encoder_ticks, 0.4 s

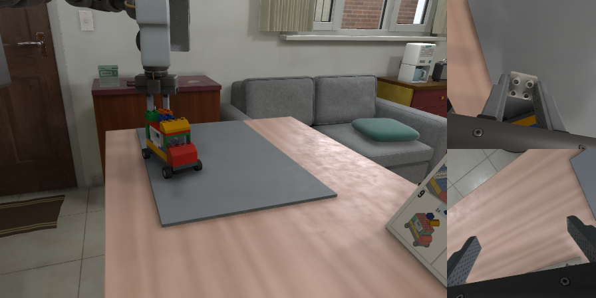R joints 147 2 -136 110 -32 41 -164, 457 -74 1162, 0 0 -100, 0 100 0, 110. L joints 109 87 -122 126 -78 -7 36, 312 509 914, 1 0 -100, 100 -4 1, 31. Torso joints 764. Base. Camera 510 -375 1184, -1 92 -38, 100 2 2
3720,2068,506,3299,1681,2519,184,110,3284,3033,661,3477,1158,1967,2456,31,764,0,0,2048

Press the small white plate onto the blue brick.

3718,2069,506,3299,1679,2518,183,110,3404,3018,621,3510,1099,2026,2536,19,765,0,0,2048
